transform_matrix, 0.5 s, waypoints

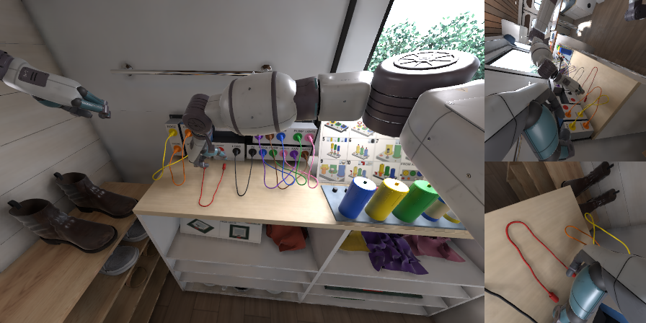R 807 114 66, 48 -45 -75, 8 88 -48, 45, tips 22 13 152, 21 101 151, 9 54 93. L 745 437 282, 65 -5 -76, 8 100 0, 13, tips 24 -35 133, 26 -82 135, 9 -54 93. Base. Head 0 35. Camera 263 0 454, 81 0 -58, 0 -100 0
right matrix: -0.875 0.075 0.479 0.807 -0.171 0.876 -0.451 0.114 -0.453 -0.477 -0.753 0.066; gripper: 0.045; thumb: 0.022 0.013 0.152; index: 0.021 0.101 0.151; middle: 0.009 0.054 0.093
left matrix: -0.759 0.080 0.647 0.745 0.062 0.997 -0.050 0.437 -0.649 0.002 -0.761 0.282; gripper: 0.013; thumb: 0.024 -0.035 0.133; index: 0.026 -0.082 0.135; middle: 0.009 -0.054 0.093
base: 0.000 0.000 0.000
head: -0.002 0.619

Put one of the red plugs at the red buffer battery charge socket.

right matrix: -0.881 0.090 0.464 0.821 -0.083 0.937 -0.339 0.102 -0.465 -0.337 -0.819 0.055; gripper: 0.019; thumb: 0.024 0.030 0.133; index: 0.025 0.083 0.135; middle: 0.008 0.055 0.093
left matrix: -0.759 0.079 0.647 0.746 0.062 0.997 -0.050 0.437 -0.648 0.002 -0.761 0.281; thumb: 0.025 -0.035 0.133; middle: 0.009 -0.054 0.092
